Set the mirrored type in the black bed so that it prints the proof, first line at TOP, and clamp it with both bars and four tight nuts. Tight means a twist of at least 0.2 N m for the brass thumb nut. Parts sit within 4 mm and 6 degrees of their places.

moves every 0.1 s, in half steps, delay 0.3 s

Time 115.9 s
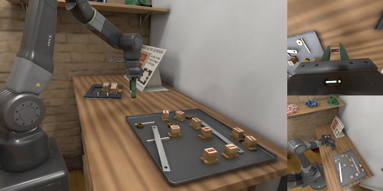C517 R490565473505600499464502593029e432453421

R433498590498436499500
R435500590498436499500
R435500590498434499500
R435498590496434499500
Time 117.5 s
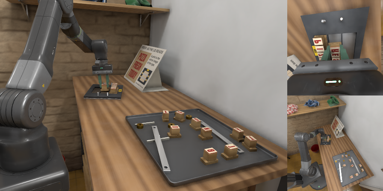C517 R448575531509600500401509495029e418469456

hold
R501498496
R502498493
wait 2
R500498498
hold
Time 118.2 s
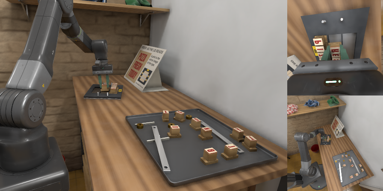C517 R448575531509600500401509495029e418469455

hold
R500500498
R500504498
R500506498
R500506498
R497502497
R495502497500498502500
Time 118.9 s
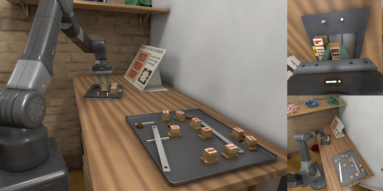C517 R448576531509600500401509495029e418470456

R498502499500498508500
R500506500499500513500
R500508500499500513500
R500508500500500508500
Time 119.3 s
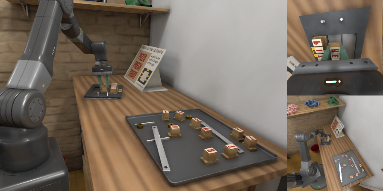C517 R448577531507600500400507494029e419470456

hold
hold
R498498499500500500511
hold
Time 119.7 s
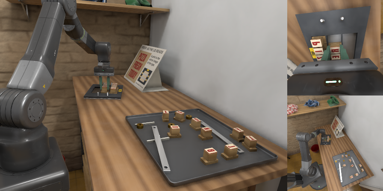C517 R448579532500600500400500494029e421471458

hold
hold
hold
hold
R501494496
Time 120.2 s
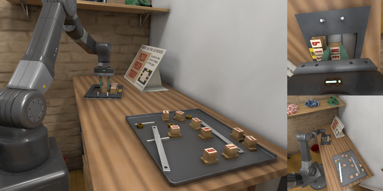C517 R448579532500600499400500494040e420471458

R501476496
R503454495
R521444476500506500503
R544450450500514500500
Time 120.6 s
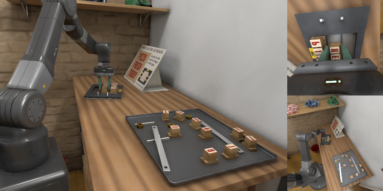C517 R448576531500600499400500494040e420471457

R562470432500528500500
R572488423500540500500
R576496420500546500500
R576498420500548500500
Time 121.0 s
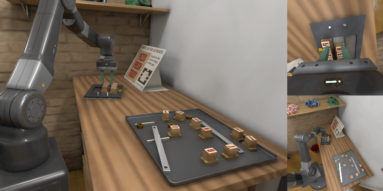C517 R456568523500600500400500505041e423465448

R576498420500548500500
R576498420500548500500
R575498418500548498500
R575498418500548498500
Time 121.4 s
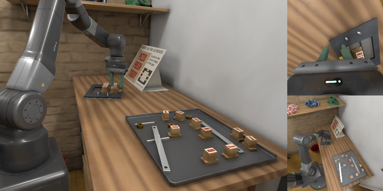C517 R473567506500600500408500539043e430461440

R575498418500548500500
R576498420500548500500
R575498418498548499500
R575498418498548499500
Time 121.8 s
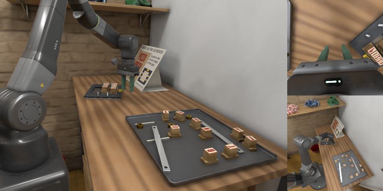C517 R489567490500600500428499569043e436459432

R576498420500550500500
R574498421500548500500
R574500421500548498500
R574500421500548498500
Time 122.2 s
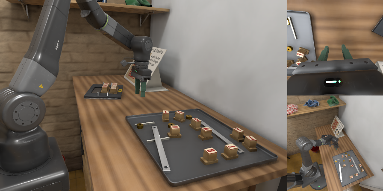C517 R505567473499600500457500590043e443458426

R572498423500542498500
R567498426500534500500
R554498442500520500500
R537498458498508499500
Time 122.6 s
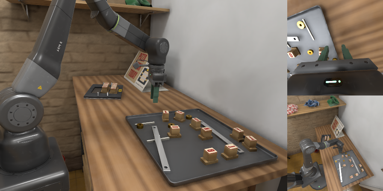C517 R521567456500600500490500600043e451459421

R518498479498502499500
R504498493
hold
hold
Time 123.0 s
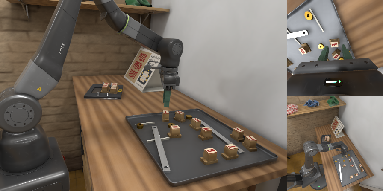C517 R530567447500600500500500600043e456461419

hold
hold
R498500500
R496500501
R496500501
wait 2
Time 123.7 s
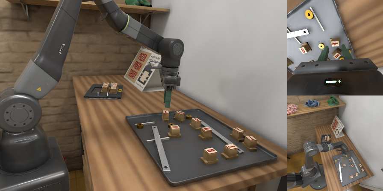C517 R530567447500600500500500600043e456461419

R498516499
R500534498
R500542498
R498540499
R498534499
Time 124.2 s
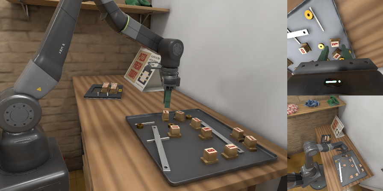C517 R530570447500600500500500600043e458462420

R498526500
R498514499
R498504499
hold
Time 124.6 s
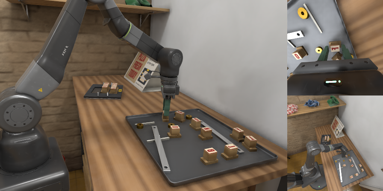C517 R530578447500600500500500600043e461464422

R500498500500500500460
R498498500500500500460
R498500499500500500460
R498500499502500500465
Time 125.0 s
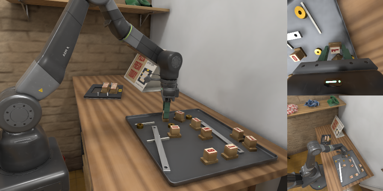C517 R530579447500600500500500600043e461465422

hold
hold
hold
hold
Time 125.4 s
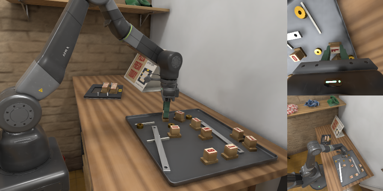C517 R530579447500600500500500600029e461464422

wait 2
R498474500
R497446503
R479430517500496500500
R459434535500490498500
R440456558500474498500
R425482572500460498500
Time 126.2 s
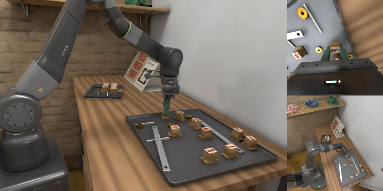C517 R529571448500600500499500600029e456461420

R418498577500450498500
R416498578500448498500
R415498576500448498500
R416498578500448498500
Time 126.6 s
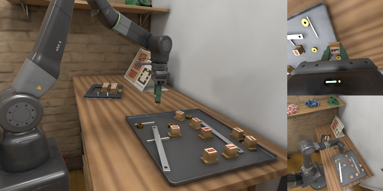C517 R516565460502600500477501597029e445457422

R416500578500446498500
R418500577500446498500
R418498577500448498500
R418498577498448499500
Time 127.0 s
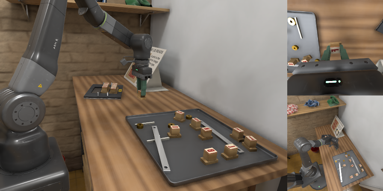C517 R498565477504600500442502581029e437456427

R417498575498448499500
R417500575498448499500
R418498577500448498500
R418498577498448499500
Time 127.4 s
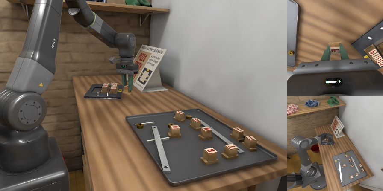C517 R481565494506600499415505552029e430457433

R417498575497448497500
R419502575497452497500
R428518567500468498500
R441536553500482500500
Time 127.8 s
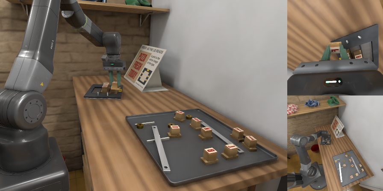C517 R463565511508600500402508516029e423460441

R466544531500492502500
R488542511
R500526498
hold
